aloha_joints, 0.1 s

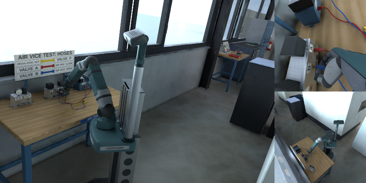R joints 63 34 101 8 119, 375 -579 38, 79 -40 -47, -61 -35 -71, 2, tips 17 34 107, 18 57 108, 6 45 63. Torso joints 544. Base. Camera 319 1305 861, -30 -88 -36, -95 27 15
[1.106, 0.597, 1.768, 0.144, 2.074, 0.03, 0.017, 0.034, 0.107, 0.018, 0.057, 0.108, 0.006, 0.045, 0.063, 0.544, 0.000, 0.000, 0.000]

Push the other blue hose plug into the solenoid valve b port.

[1.105, 0.602, 1.768, 0.105, 2.030, 0.01, 0.021, 0.058, 0.090, 0.024, 0.034, 0.091, 0.006, 0.045, 0.063, 0.544, 0.000, 0.000, 0.000]
